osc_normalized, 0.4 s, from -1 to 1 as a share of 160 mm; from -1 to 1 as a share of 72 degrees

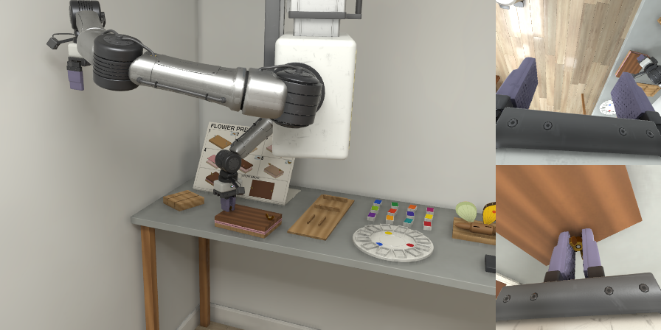R 286 -419 56, 0 0 -100, 70 72 0, 13. L 595 -18 560, 4 -6 -100, -27 -96 5, 94. Base. Camera -1 1304 774, 12 -95 -30, -99 -13 1

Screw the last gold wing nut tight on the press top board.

[0.001, 0.008, 0.020, 0.005, 0.003, -0.064, 0.85, 0.000, 0.000, 0.000, 0.000, 0.000, 0.000, -1.00, 0.000, 0.000, 0.000]
